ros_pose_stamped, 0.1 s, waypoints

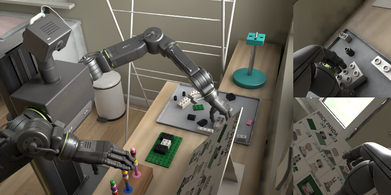R 471 -280 286, 31 14 -94, 85 40 34, 81, tips 13 -10 103, 18 89 104, 3 90 105, -11 90 102, -24 88 86. L 642 245 24, 0 0 -100, -99 10 0, 41, tips 13 -12 105, 20 -67 106, 5 -65 106, -8 -34 55, -18 -33 50. Base. Camera 771 -652 854, -36 70 -61, 91 40 -8
right_pose: {position: {x: 0.4705, y: -0.2803, z: 0.2858}, orientation: {x: 0.530, y: 0.830, z: 0.146, w: 0.094}}
right_gripper: {position: 0.0806}
right_thumb: {thumb_x: 0.0125, thumb_y: -0.0104, thumb_z: 0.1033}
right_index: {index_x: 0.0177, index_y: 0.0890, index_z: 0.1043}
right_middle: {middle_x: 0.0033, middle_y: 0.0896, middle_z: 0.1053}
right_ring: {ring_x: -0.0105, ring_y: 0.0899, ring_z: 0.1022}
right_little: {little_x: -0.0237, little_y: 0.0878, little_z: 0.0858}
left_pose: {position: {x: 0.6423, y: 0.2450, z: 0.0242}, orientation: {x: 0.670, y: -0.742, z: -0.001, w: 0.000}}
left_gripper: {position: 0.0411}
left_thumb: {thumb_x: 0.0128, thumb_y: -0.0123, thumb_z: 0.1047}
left_index: {index_x: 0.0197, index_y: -0.0667, index_z: 0.1055}
left_middle: {middle_x: 0.0052, middle_y: -0.0654, middle_z: 0.1056}
left_ring: {ring_x: -0.0084, ring_y: -0.0337, ring_z: 0.0551}
left_little: {little_x: -0.0181, little_y: -0.0329, little_z: 0.0501}
base: {forward: 0.0000, left: 0.0000, turn_left: 0.000}

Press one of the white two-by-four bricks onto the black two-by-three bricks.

right_pose: {position: {x: 0.4702, y: -0.2804, z: 0.2861}, orientation: {x: 0.534, y: 0.828, z: 0.143, w: 0.092}}
left_pose: {position: {x: 0.6423, y: 0.2449, z: 0.0241}, orientation: {x: 0.674, y: -0.739, z: 0.000, w: 0.000}}
left_gripper: {position: 0.0304}
left_thumb: {thumb_x: 0.0128, thumb_y: -0.0175, thumb_z: 0.1047}
left_index: {index_x: 0.0197, index_y: -0.0602, index_z: 0.1055}
left_middle: {middle_x: 0.0052, middle_y: -0.0586, middle_z: 0.1056}
left_ring: {ring_x: -0.0084, ring_y: -0.0333, ring_z: 0.0546}
left_little: {little_x: -0.0179, little_y: -0.0329, little_z: 0.0503}
base: {forward: 0.0008, left: -0.0004, turn_left: 0.000}
